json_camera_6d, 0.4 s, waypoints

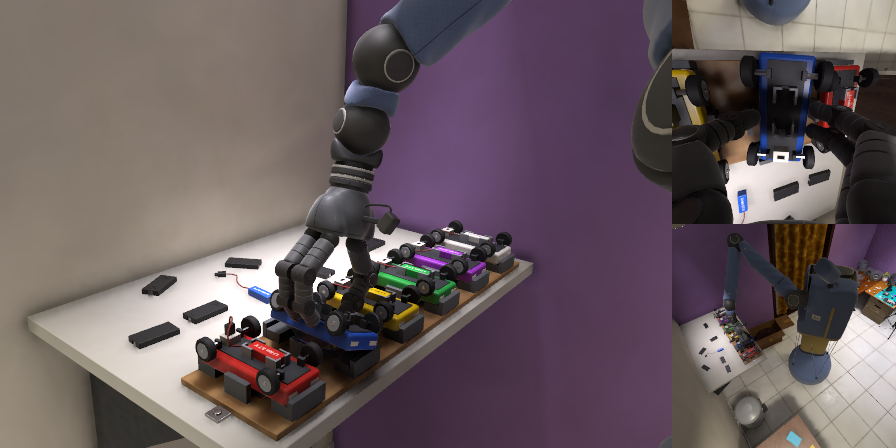R -16 125 791, -20 98 0, -65 -13 -75, 59, tips 0 -41 168, 15 40 169, -15 40 169. Base. Camera 1231, 3 -95 -31
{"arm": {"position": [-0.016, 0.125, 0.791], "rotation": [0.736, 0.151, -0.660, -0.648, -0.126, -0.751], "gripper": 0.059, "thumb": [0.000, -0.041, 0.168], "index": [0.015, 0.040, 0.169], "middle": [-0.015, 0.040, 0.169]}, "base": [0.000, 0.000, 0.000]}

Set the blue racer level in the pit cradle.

{"arm": {"position": [-0.018, 0.123, 0.792], "rotation": [0.738, 0.169, -0.654, -0.654, -0.064, -0.754], "gripper": 0.044, "thumb": [0.000, -0.035, 0.166], "index": [0.015, 0.035, 0.168], "middle": [-0.015, 0.035, 0.168]}, "base": [0.000, 0.000, -0.001]}
